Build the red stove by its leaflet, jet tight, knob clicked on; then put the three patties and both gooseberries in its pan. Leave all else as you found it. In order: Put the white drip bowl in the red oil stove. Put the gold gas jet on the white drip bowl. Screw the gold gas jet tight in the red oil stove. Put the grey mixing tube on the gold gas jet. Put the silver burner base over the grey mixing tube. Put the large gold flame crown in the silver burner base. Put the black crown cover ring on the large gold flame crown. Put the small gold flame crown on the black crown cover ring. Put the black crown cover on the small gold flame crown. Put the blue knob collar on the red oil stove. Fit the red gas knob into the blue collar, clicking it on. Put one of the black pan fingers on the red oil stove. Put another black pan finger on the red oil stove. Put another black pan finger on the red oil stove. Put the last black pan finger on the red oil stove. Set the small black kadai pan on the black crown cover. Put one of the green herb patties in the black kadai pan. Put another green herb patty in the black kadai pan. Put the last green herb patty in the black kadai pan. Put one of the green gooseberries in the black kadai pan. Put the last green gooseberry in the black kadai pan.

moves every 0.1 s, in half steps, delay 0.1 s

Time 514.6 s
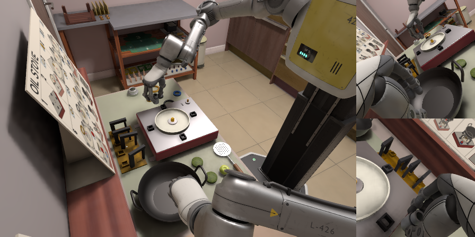C544 R480648434499600500425500434019t516533634i526567636m506568635r489547560e541589530 L511637311491598518543520412025t515470634i525429635m507428635r489457571e610584273

R565474416t500520493
R565482413t500520493
R563490417t500520493
R554498433t500520493
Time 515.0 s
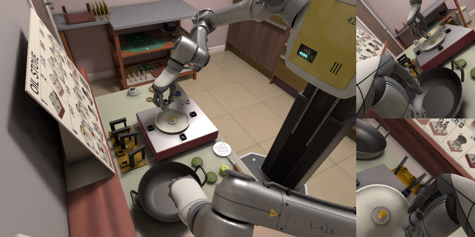C544 R493644417500600500425500434019t516533634i526567636m506568635r489547560e536597521 L511637311491598518543520412025t515470634i525429635m507428635r489457571e610584273

R533508459t500520494
R517510480t499520494
Rt499520494
Rt499520493
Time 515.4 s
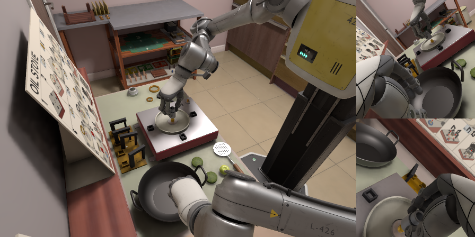C544 R499645408500600500425500434019t516532634i526567636m506568635r489547560e535605512 L511637311491598518543520412025t515470634i525429635m507428635r489457571e610584273

Rt499520493
Rt499520493
Rt499520493
Rt499520494
R501498502t499520494
